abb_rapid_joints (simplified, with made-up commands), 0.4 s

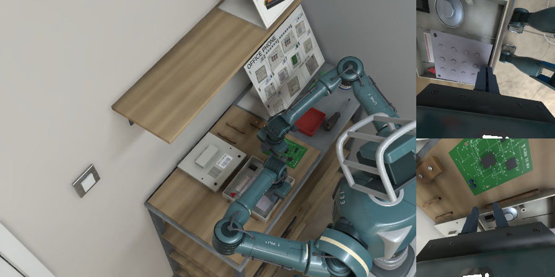R joints 111 27 -118 105 92 -66 -2, 474 -99 78, 20 -1 -98, -96 22 -20, 32. L joints 100 27 -101 118 -84 80 -3, 353 55 83, -1 0 -100, -100 4 1, 3. Torso joints 368. Base. Camera -26 770 1639, 38 -42 -82, -81 -59 -8
T_ROB_R: MoveAbsJ [111.0,27.2,-117.8,104.6,92.4,-65.6,-2.4], v10, fine, tool0;
T_ROB_R: g_MoveTo 31.9;
T_ROB_L: MoveAbsJ [100.5,26.9,-101.2,117.7,-84.2,79.8,-2.9], v10, fine, tool0;
T_ROB_L: g_MoveTo 2.7;
Set_torso [368.0];
Set_base [0.0,0.0,0.0];

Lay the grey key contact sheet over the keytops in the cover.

T_ROB_R: MoveAbsJ [110.9,32.1,-117.6,106.0,95.4,-67.5,-41.8], v80, fine, tool0;
T_ROB_L: MoveAbsJ [100.0,25.9,-101.6,117.4,-84.9,79.3,-1.0], v20, fine, tool0;
T_ROB_L: g_MoveTo 0.3;
